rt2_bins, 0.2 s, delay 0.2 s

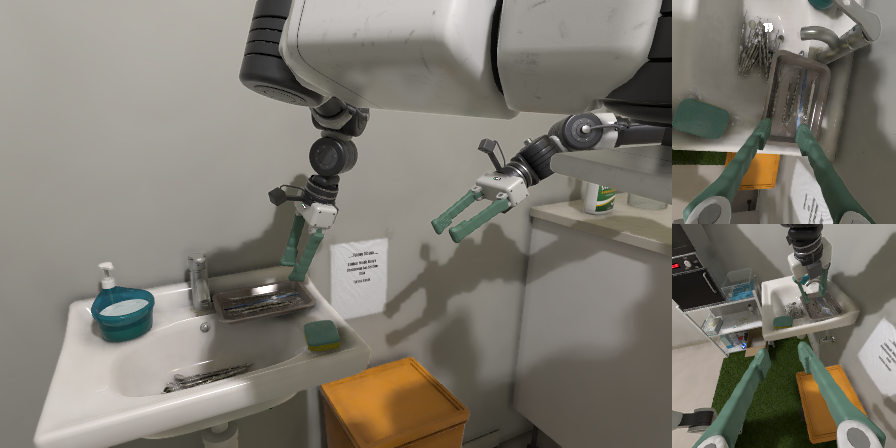R 596 95 986, 0 87 -50, 100 0 0, 45. L 720 384 904, 22 30 -93, 97 6 25, 40. Camera -89 581 1236, 90 -33 -28, -35 -94 -2

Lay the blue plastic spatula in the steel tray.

0 128 128 128 128 128 128 162 123 129 133 128 128 128 173
